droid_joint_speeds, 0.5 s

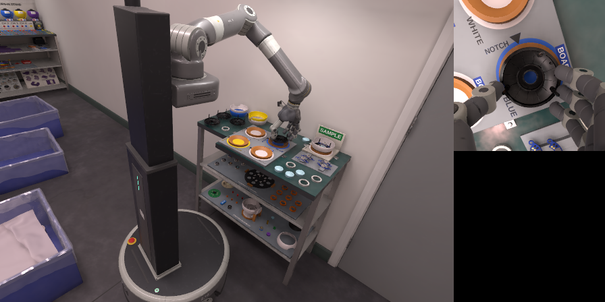R joints -25 76 -53 102 68 70 -80, 578 -98 71, 4 17 -98, 98 -22 0, 74, tips 0 -48 176, 30 43 178, 0 50 179, -30 43 178. Torso joints 930. Base. Camera -406 -824 674, 55 65 -53, 79 -60 9

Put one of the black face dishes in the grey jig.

[0.00, 0.06, 0.01, -0.03, 0.07, 0.00, -0.02, 0.61, 0.000, 0.000, 0.000, 0.000, 0.000, 0.000, 0.000, 0.000, 0.000, 0.000, 0.000, 0.000, -0.001, 0.000, 0.000, 0.000]
